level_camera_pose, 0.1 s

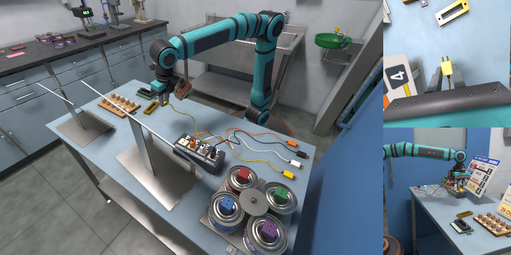R -134 452 674, -13 99 9, 58 0 82, 24. Base. Camera 584, -1 67 74, 100 2 0
R467613418487599509558500582024 B500500500

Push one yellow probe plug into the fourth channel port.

R472606409514598490557500582000
